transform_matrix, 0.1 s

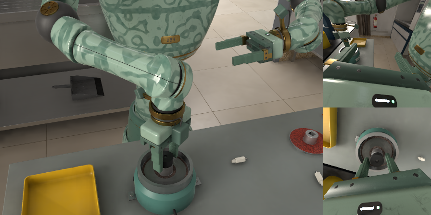R 545 -128 106, 0 0 -100, -59 80 0, 46. L 354 91 242, -5 -99 -14, -98 8 -16, 110. Camera 1011 -269 620, -77 21 -61, 27 96 1
right matrix: -0.804 -0.594 0.000 0.545 -0.594 0.804 0.000 -0.128 0.000 0.000 -1.000 0.106; gripper: 0.046
left matrix: -0.169 -0.984 -0.053 0.354 -0.130 0.076 -0.989 0.091 0.977 -0.161 -0.141 0.242; gripper: 0.110

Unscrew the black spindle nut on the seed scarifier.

right matrix: -0.803 -0.596 -0.001 0.544 -0.596 0.803 0.000 -0.127 0.001 0.000 -1.000 0.106; gripper: 0.009
left matrix: -0.170 -0.984 -0.053 0.354 -0.130 0.076 -0.989 0.091 0.977 -0.161 -0.141 0.241
